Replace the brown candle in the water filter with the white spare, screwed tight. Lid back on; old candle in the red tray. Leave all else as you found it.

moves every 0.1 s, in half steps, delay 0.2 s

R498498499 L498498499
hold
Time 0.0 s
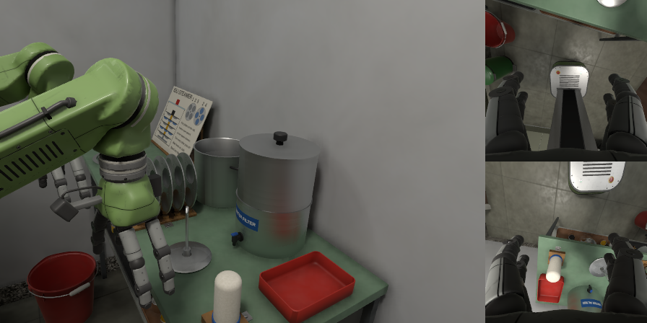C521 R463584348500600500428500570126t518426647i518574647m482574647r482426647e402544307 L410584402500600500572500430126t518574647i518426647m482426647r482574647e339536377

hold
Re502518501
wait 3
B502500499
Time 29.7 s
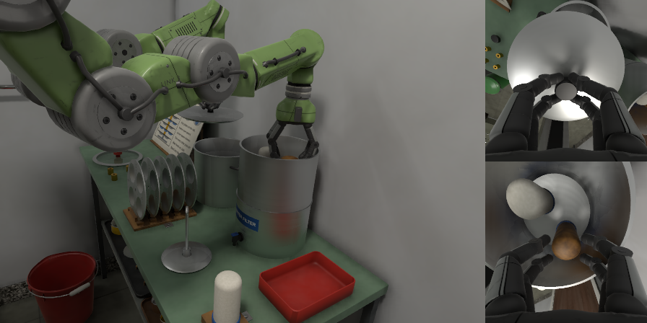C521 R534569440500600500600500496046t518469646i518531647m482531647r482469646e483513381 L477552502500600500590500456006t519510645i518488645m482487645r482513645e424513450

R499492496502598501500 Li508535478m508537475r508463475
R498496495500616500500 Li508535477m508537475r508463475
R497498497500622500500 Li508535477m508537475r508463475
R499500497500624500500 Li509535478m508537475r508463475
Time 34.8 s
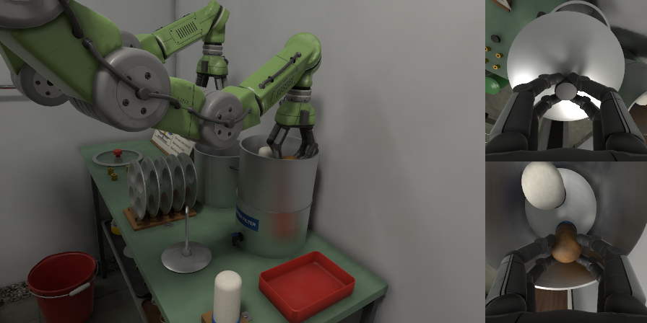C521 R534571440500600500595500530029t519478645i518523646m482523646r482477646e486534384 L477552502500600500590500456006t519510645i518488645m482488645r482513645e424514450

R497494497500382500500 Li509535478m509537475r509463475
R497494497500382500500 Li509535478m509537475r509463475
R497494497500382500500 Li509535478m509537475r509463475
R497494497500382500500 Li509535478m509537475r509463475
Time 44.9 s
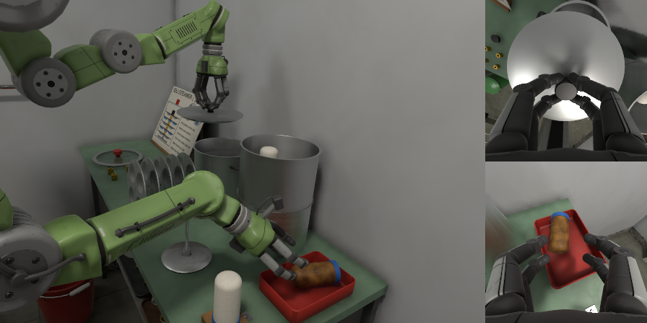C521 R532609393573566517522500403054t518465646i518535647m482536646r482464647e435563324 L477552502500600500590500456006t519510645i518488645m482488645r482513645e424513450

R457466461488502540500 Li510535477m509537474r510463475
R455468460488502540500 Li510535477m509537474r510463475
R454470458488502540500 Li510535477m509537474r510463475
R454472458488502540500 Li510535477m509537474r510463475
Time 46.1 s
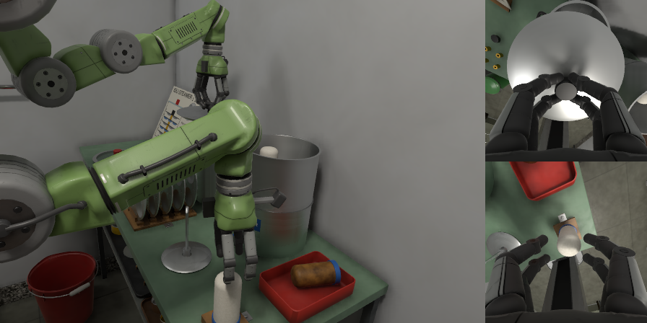C521 R501598370503600501523500403054t518465646i518535647m482536646r482464647e436549328 L477552502500600500590500456006t519510645i518488645m482488645r482513645e424514450

Li510535477m510537474r510463475
Li510535477m510537474r510463475
Li510535477m510537474r510463475
Li510535477m510537474r510463475
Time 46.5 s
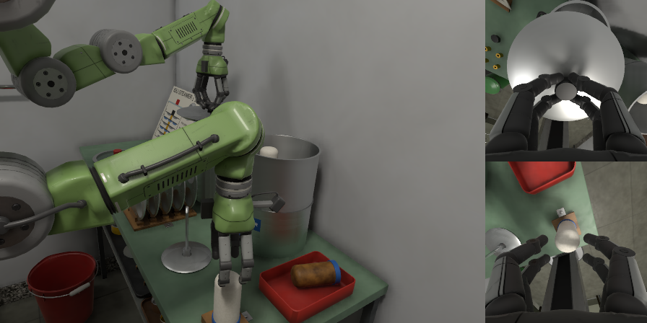C521 R500598369500600500523500403054t518465646i518535647m482536646r482464647e436548328 L477552502500600500590500456006t519510645i518488645m482488645r482513645e424514450

R500500500 Li510535477m510537474r510463475
R499500502 Li510535477m510537474r510463475
Li510535477m510537474r510463475
R500500500 Li510535477m510537474r510463475
Li510535477m510537474r510463475
R499500497t500501500i500499500m500499500r500501500 Lt495476485i510535477m510537474r510463475
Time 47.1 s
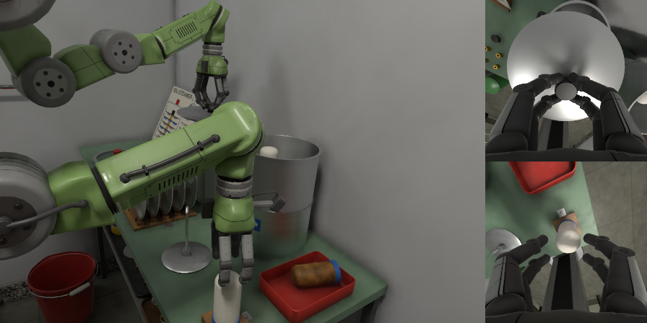C521 R500598370500600500523500403054t518465646i518535647m482536646r482464647e436548328 L477552502500600500590500456006t519510645i518488645m482488645r482513645e424514450

R499508496t500504500i500495500m500495500r500505500 Li510535477m510537474r510463475
R500518494 Li510535477m510537474r510463475
R501526492t500504500i500495500m500495500r500505500 Li510535477m510537474r510463475
R500528494t500504500i500495500m500495500r500505500 Li510535477m510537474r510463475
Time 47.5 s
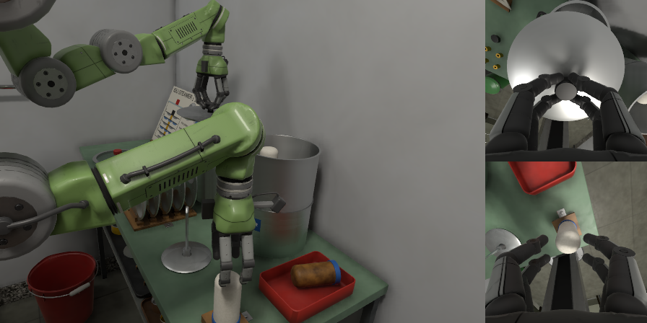C521 R501599370500600500523500403052t518466646i518534647m482535646r482465647e436549328 L477552502500600500590500456006t519510645i518488645m482487645r482513645e424514450

R498524495t500504500i500495500m500495500r500505500 Li510535477m510537474r510463475
R499516497t500504500i500495500m500495500r500505500 Li510535477m510537474r510463475
R499508497t500504500i500495500m500495500r500505500 Li510535477m510537474r510463475
Rt500504500i500495500m500499500r500501500 Li510535477m510537474r510463475
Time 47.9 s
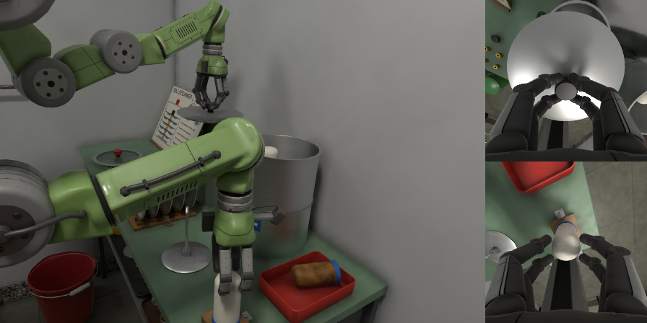C521 R501604369500600500523500403041t518471646i518528647m482529646r482471647e436551328 L477552502500600500590500456006t519510645i518488645m482487645r482513645e424514450

Rt500504500i500495500m500501500 Li510535477m510537474r510463475
Rt500507498i500489497m500489497r500512497 Li510535477m510537474r510463475
Rt500517494i500475490m500473490r500528490 Li510535477m510537474r510463475
Rt500522491i500468485m500466486r500534485 Li510535477m510537474r510463475
Rt500520492i500470486m500469487r500532486 Li510535477m510537474r510463475
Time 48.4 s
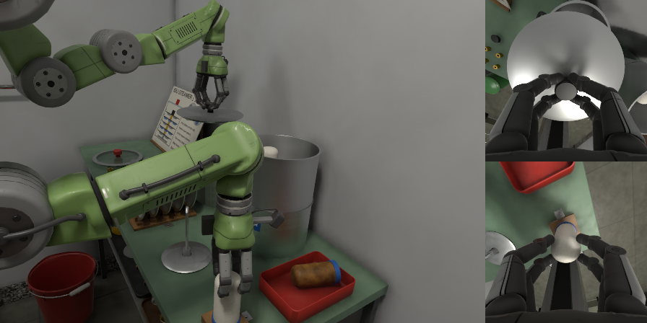C521 R501605369500600500523500403031t518476646i518523647m482525646r482474647e435551328 L477552502500600500590500456006t519510645i518488645m482487645r482513645e424514450

R498498499i500471487 Li510535477m510537474r510463475
Rr500531487 Li510535477m510537474r510463475
R498486499m500470488 Li510535477m510537474r510463475
R499470497 Li510535477m510537474r510463475
R500452500t500521492i500468485m500467486r500534485 Li510535477m510537474r510463475
R501438503t500519492i500470486m500469487r500532486 Li510535477m510537474r510463475
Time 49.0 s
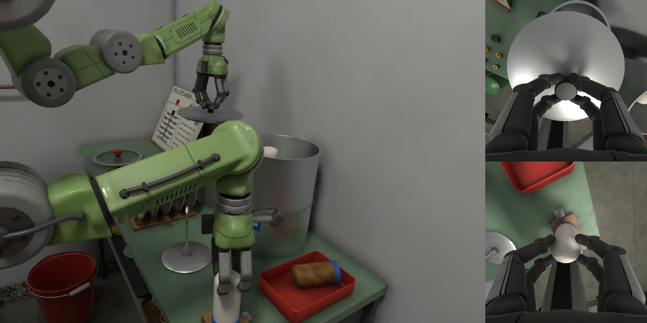C521 R501604369500600500523500403028t519477645i518521646m482524646r482475646e435551328 L477552502500600500590500456006t519510645i518488645m482487645r482513645e424514450

R505422515504494495500t500522491i500466483m500465484r500536483 Li510535477m510537474r510463475
R512408526508484490500t499525489i500463480m500462481r500540480 Li510535477m510537474r510463475
R518400538509476486500t499527488i500461478m500460479r500542478 Li510535477m510537474r510463475
R523400549510474484500 Li510535477m510537474r510463475
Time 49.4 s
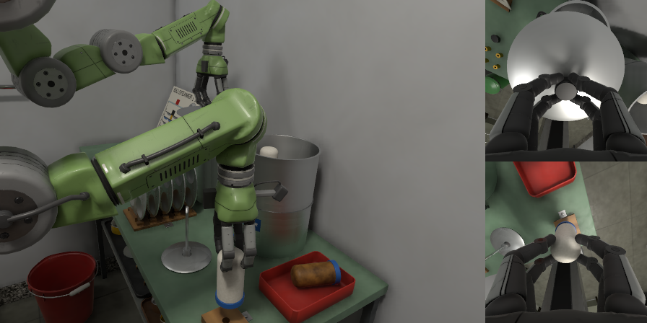C521 R502591371503600502526501403028t519478645i518521646m482524646r482475646e437547328 L477552502500600500590500456006t519510645i518488645m482487645r482513645e424513450

R525404554511472481500 Li510535477m510537474r510463475
R527408556512470479500 Li510535477m510537474r510463475
R527412556509468480500 Li510535477m510537474r510463475
R527414556507468479500 Li510535477m510537474r510463475
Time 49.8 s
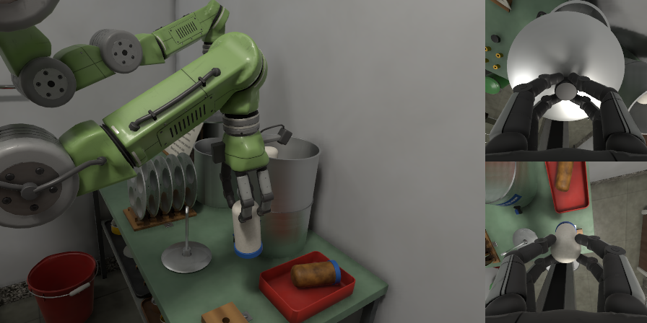C521 R507571381514598511544504410027t519478645i518521646m482524646r482475646e441540331 L477552502500600500590500456006t519510645i518488645m482487645r482513645e424514450

R527416556507468479500 Li510535477m510537474r510463475
R526418558506466479500 Li510535477m510537474r510463475
R526420563503466480500 Li510535477m510537474r510463475
R528422565500466483500 Li510535477m510537474r510463475
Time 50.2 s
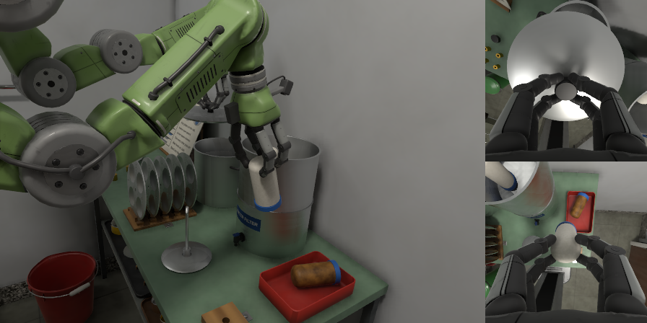C521 R513554394524595520564500423027t519478645i518521646m482524646r482475646e449538338 L477552502500600500590500456006t519510645i518488645m482487645r482513645e424514450

R530428570498468487500 Li510535477m510537474r510463475
R533434580497470490500 Li510535477m510537474r510463475
R533454586494474498500 Li510535477m510537474r510463475
R533474591490476505500 Li510535477m510537474r510463475
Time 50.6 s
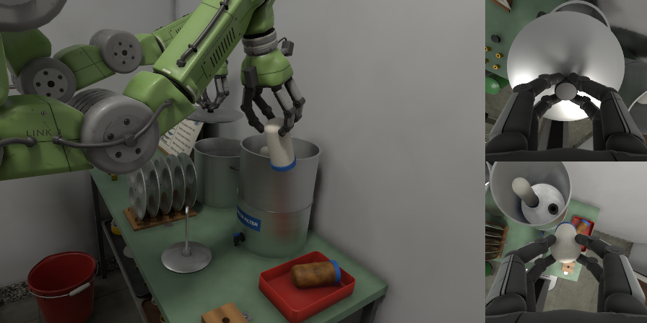C521 R520539409529592525580491440027t519478645i518521646m482524646r482475646e459532349 L477552502500600500590500456006t519510645i518488645m482487645r482513645e424514450

R530496581486474510500 Li510535477m510537474r510463475
R525512566484472509500 Li510535477m510537474r510463475
R525530556483472513500 Li510535477m510537474r510463475
R526544552480476514500 Li510535477m510537474r510463475
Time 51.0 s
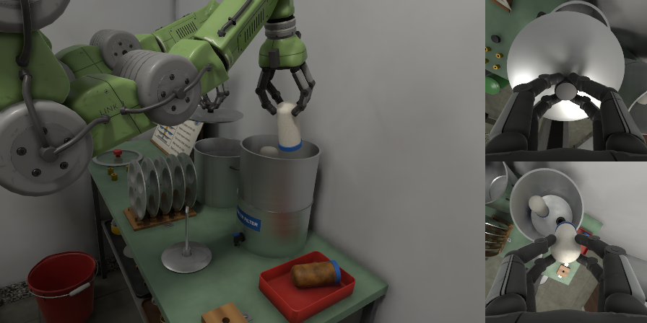C521 R527535427520596521590490457027t519478645i518521646m482524646r482475646e470519364 L477553502500600500590500456006t519510645i518488645m482487645r482513645e424514450

R526562546479480518500 Li510535477m510537474r510463475
R526580541477482517500e545460557 Li510535477m510537474r510463475e503500503
R522586527482480515500e539482544 Li510535477m510537474r510463475
R512580515491476507500e525504526 Li510535477m510537474r510463475
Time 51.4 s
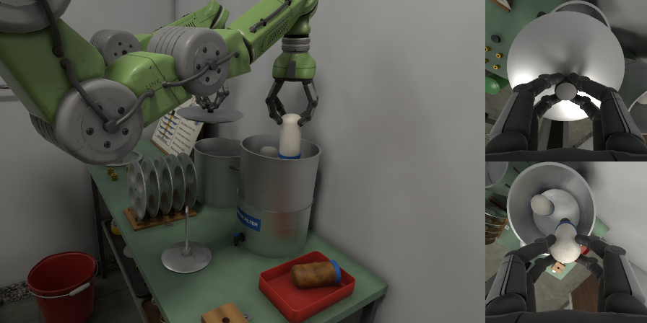C521 R532545437506600507597496474027t519478645i518521646m482524646r482475646e479510376 L477552502500600500590500456006t519510645i518488645m482487645r482513645e424514450

R504572501497480503500e509522510 Li510535477m510537474r510463475
R498556495500488500500e502524501 Li510535477m510537474r510463475
R496536492t499526488i501461479m501460479r501542478 Li510535477m510537474r510463475
R498514495 Li510535477m510537474r510463475
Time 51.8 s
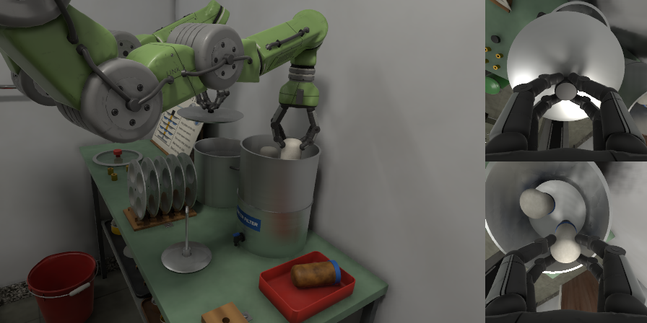C521 R534561441500600500599500489027t519478645i518521646m482524646r482475646e484509382 L477553502500600500590500456006t519510645i518488645m482487645r482513645e424514450

Ri501461479m501460479r501542478 Li510535477m510537474r510463475
Ri501461479m501459479r501542478 Li510535477m510537474r510463475
R499498497500498500500i501461479m501459479r501542478 Li510535477m510537474r510463475
R498504495500494500500i501461479m501460479r501542478e502494501 Li510535477m510537474r510463475
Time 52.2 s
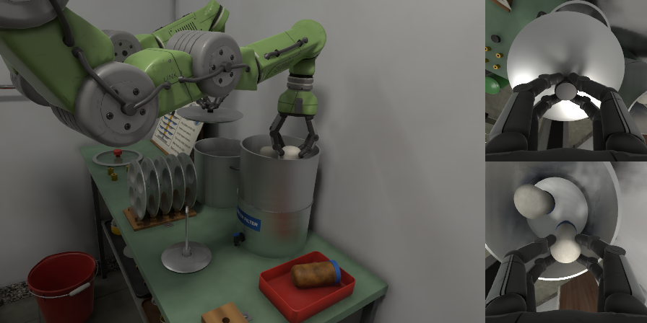C521 R534564441500600500599500490027t519478645i518521646m482524646r482475646e484511382 L477552502500600500590500456006t519510645i518488645m482487645r482513645e424514450

R498510495500488500500i501461479m501460479r501542478 Li510535477m510537474r510463475
R498514495500488500500i501461479m501460479r501542478 Li510535477m510537474r510463475
R498514495500492500500i501461479m501460479r501542478 Li510535477m510537474r510463475
R497510497i501461479m501460479r501542478e502494501 Li510535477m510537474r510463475e505502504
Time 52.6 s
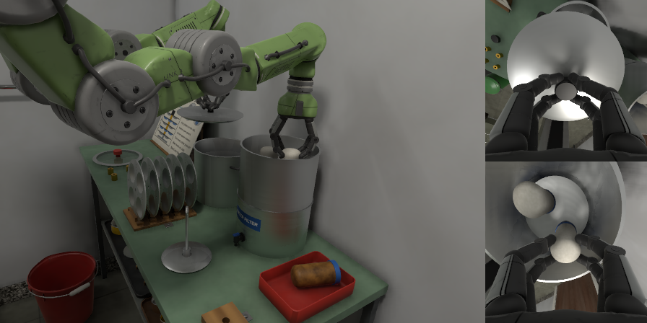C521 R534566441500600500600500494027t519478645i518521646m482524646r482475646e484511381 L477552502500600500590500456006t519510645i518488645m482487645r482513645e424513450

R497510497i501461479m501460479r501542478 Li510535477m510537474r510463475
R497510497i501461479m501460479r501542478 Li510535477m510537474r510463475
R499512496i501461479m501460479r501542478 Li510535477m510537474r510463475
R499506496i502461479m502460479r502542478 Li510535477m510537474r510463475
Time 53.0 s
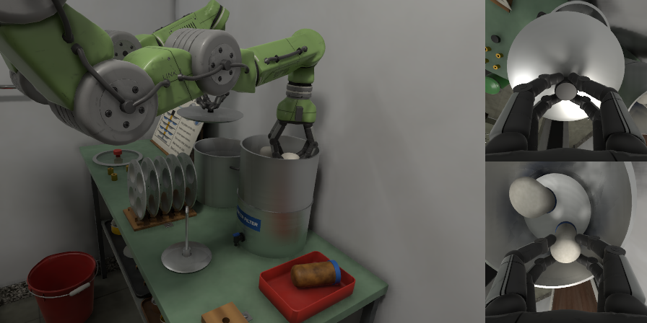C521 R534570441500600500600500498027t519478645i518521646m482524646r482475646e484511381 L477552502500600500590500456006t519510645i518488645m482487645r482513645e424514450

Ri502461479m502460479r502542478 Li510535477m510537474r510463475
Ri502461479m502460479r502542478 Li510535477m510537474r510463475
Ri502461479m502460479r502542478 Li510535477m510537474r510463475
Ri502461479m502460479r502542478 Li510535477m510537474r510463475
R498502495500516500500i502461479m502460479r502542478e503518503 Li510535477m510537474r510463475
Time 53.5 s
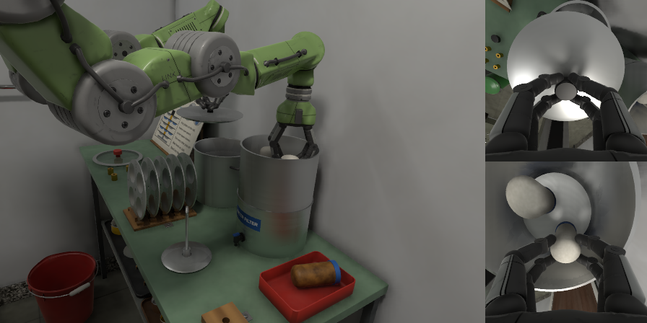C521 R534571441500600500600500498027t519478645i518521646m482524646r482475646e484512381 L477552502500600500590500456006t519510645i518488645m482487645r482513645e424514450

R498502495500538500500i502461479m502460479r502542478 Li510535477m510537474r510463475
R499502496500570500500i502461479m502460479r502542478 Li510535477m510537474r510463475
R499502496500598500500i502461479m502459479r502542478 Li510535477m510537474r510463475
R498502495500614500500i502461479m502460479r502542478 Li510535477m510537474r510463475
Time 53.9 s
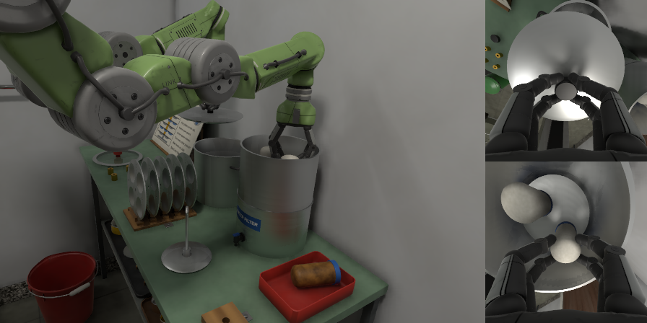C521 R534571441500600500598500480027t519478645i518521646m482524646r482475646e484514381 L477553502500600500590500456006t519510645i518488645m482487645r482513645e424515450

R498502495502620501500i502461479m502460479r502542478 Li510535477m510537474r510463475
R499502497502622501500i502461479m502460479r502542478 Li510535477m510537474r510463475
R499502497502622501500i502461479m502460479r502542478 Li510535477m510537474r510463475
R499502497500620500500i502461479m502460479r502542478 Li510535477m510537474r510463475
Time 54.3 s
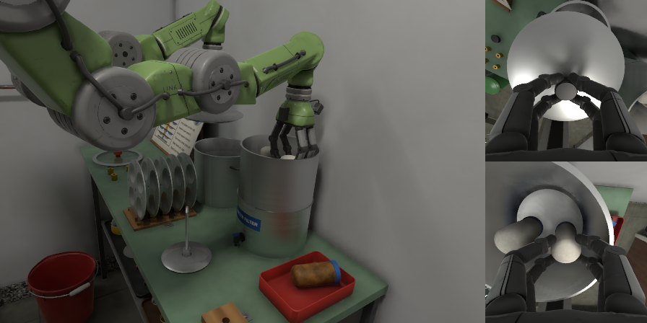C521 R534571440500600500555500416027t519478645i518521646m482524646r482475646e484518382 L477552502500600500590500456006t519510645i518488645m482487645r482513645e424514450

R499502497500620500500i502461478m502460479r502542478 Li510535477m510537474r510463475
R498502499500622500500i502461478m502460479r502542478 Li510535477m510537474r510463475
R498502499501622498500i502461478m502460479r502541478 Li510535477m510537474r510463475
R498502499501620498500i502461479m502460479r502541478 Li510535477m510537474r510463475
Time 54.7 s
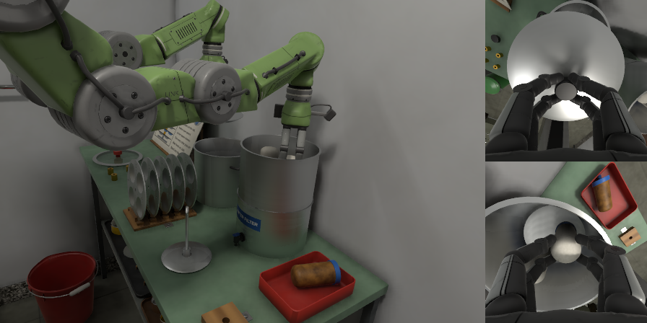C521 R534571440500600500473500404027t519478645i518521646m482524646r482476646e485522382 L477552502500600500590500456006t519510645i518488645m482487645r482513645e424514450

R500502500500620500500i502461478m502460479r502541478 Li510535477m510537474r510463475
R500502500500620500500i502461478m502460479r502541478 Li510535477m510537474r510463475
R500502500500620500500i502461478m502460479r502541478 Li510535477m510537474r510463475
R500502500500620500500i502461478m502460479r502541478 Li510535477m510537474r510463475
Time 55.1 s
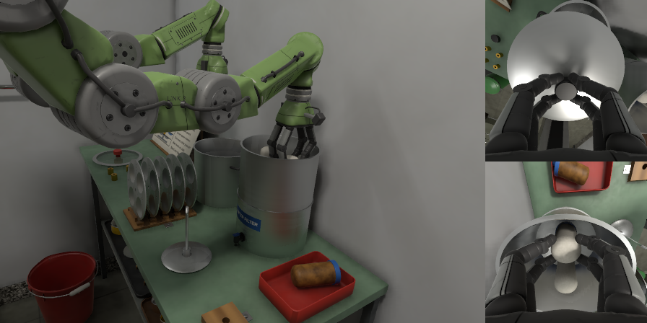C521 R534571440500600500410500457027t519478645i518521646m482524646r482476646e485527383 L477552501500600500590500456006t519510645i518488645m482487645r482513645e424514450

R502502501500620500500i502461478m502460479r502541478 Li510535477m510537474r510463475
R502502501500620500500i502461478m502460479r502541478 Li510535477m510537474r510463475
R502502501500620500500i502461478m502460479r502541478 Li510535477m510537474r510463475
R502502501500620500500i502461478m502460478r502541478 Li510535477m510537474r510463475
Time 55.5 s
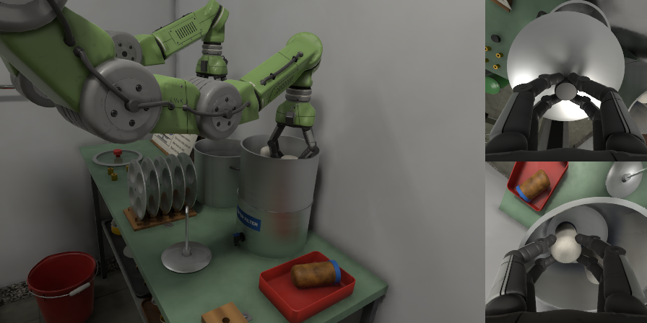C521 R534571440500600500408500538027t519478645i518521646m482524646r482476646e486530383 L477552501500600500590500456006t519510645i518488645m482487645r482513645e424514450

R502502501500620500500i502461478m502459478r502541478 Li510535477m510537474r510463475
R503502499500620500500i502461479m502460479r502541479 Li510535477m510537474r510463475
R503502499500622500500i502461479m502460479r502541479 Li510535477m510538474r510463475
R501502496502622501500i502461479m502460479r502541479 Li510535477m510538474r510463475
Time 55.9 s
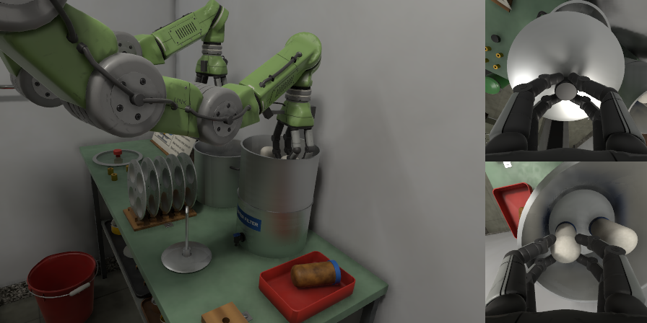C521 R534571440500600500458500591027t519478645i518521646m482524646r482476646e486532384 L477552501500600500590500456006t519510645i518488645m482487645r482513645e424514450

R499502496502620501500i502461479m502460479r502541478 Li510535477m510537474r510463475
R499502496502620501500i502461479m502460479r502541479 Li510535477m510537474r510463475
R500502494500622500500 Li510535477m510537474r510463475
R500502494500622500500 Li510535477m510538474r510463475
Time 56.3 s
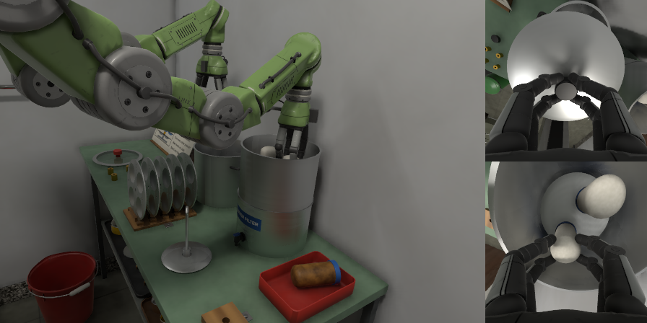C521 R534571441500600500549500587027t519478645i518521646m482524646r482475646e487534385 L477552502500600500590500456006t519510645i518488645m482487645r482513645e424514450

R500502494500620500500 Li510535477m510538474r510463475
R498502493500608500500 Li510535477m510538474r510463475
R498502493500590500500 Li510535477m510537474r510463475
R498502493500558500500 Li510535477m510537474r510463475
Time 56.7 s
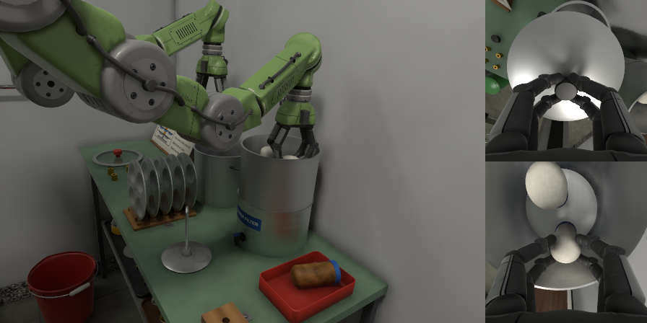C521 R534571441500600500598500521027t519478645i518521646m482524646r482475646e487535385 L477552502500600500590500456006t519510645i518488645m482487645r482513645e424514450

R496502492500526500500 Li510535477m510538474r510463475
Li511535477m510538474r510463475
Li511535477m510538474r510463475
R496504492t500524489i500464481m500463482r500538481 Li511535477m510538474r510463475
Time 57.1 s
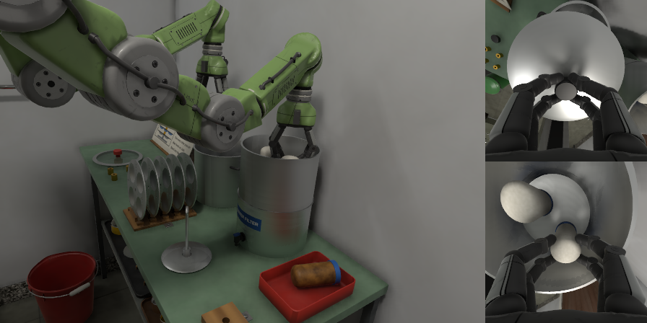C521 R534571441500600500599500486027t519478645i518521646m482524646r482475646e487535385 L477553502500600500590500456006t519510645i518488645m482487645r482513645e424514450

R496502492t500511496i500482494m500482494r500519494 Li511535477m510538474r510463475
Rt500499500i500500501m500500501r500500501 Li511535478m510538474r510463476
Ri500501500m500501500r500499500 Li511535478m510538474r510463476
Rt499499500i500501500m500501500r500499500 Li511535477m510538474r510463475
R496502492t499498500i500501500m500501500r500499500 Li511535477m510538474r510463475
Rt500497500i500502500m500502500r500498500 Li511535477m510538474r510463475
R498490493500498500500t500497500r500498500 Li511535478m510538474r510463476
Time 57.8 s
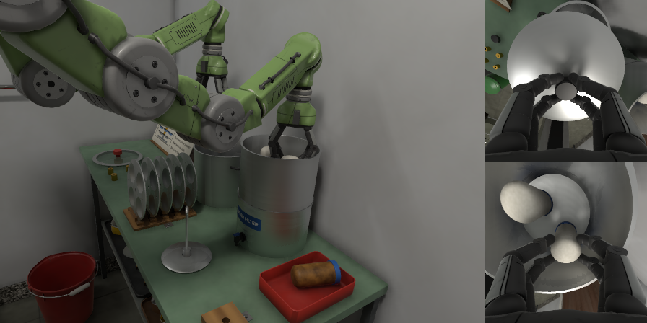C521 R534571441500600500599500486032t519476645i518524646m482527646r482473646e487535385 L477553502500600500590500456006t519510645i518488645m482487645r482513645e424514450

R498478495500492500500 Li511535478m510538474r510463476
R498472495502472501500 Li511535478m510538474r510463476
R496480494502448501500i500503500 Li511535477m510538474r510463475
R496490494500420500500t500499501m500501500 Li511535477m510538474r510463475
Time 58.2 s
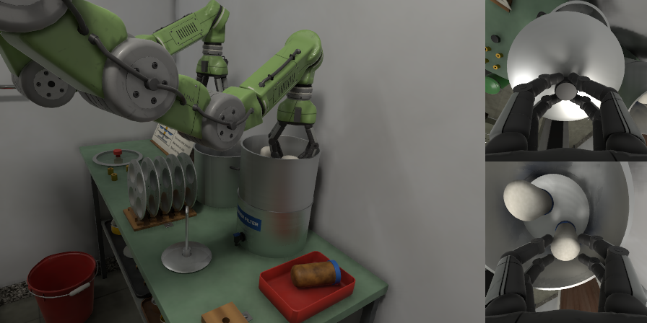C521 R534569441500600500600500491037t519473645i518526646m482528646r482471647e487535385 L477552502500600500590500456006t519510645i518488645m482487645r482513645e424514450

R498494495498398499500i500503500 Li511535478m510538474r510463476
R498496495500388500500t500498501 Li511535478m510538474r510463476
R498498495500384500500i500501500 Li511535478m510538474r510463476
R498498495500384500500 Li511535478m510538474r510463476
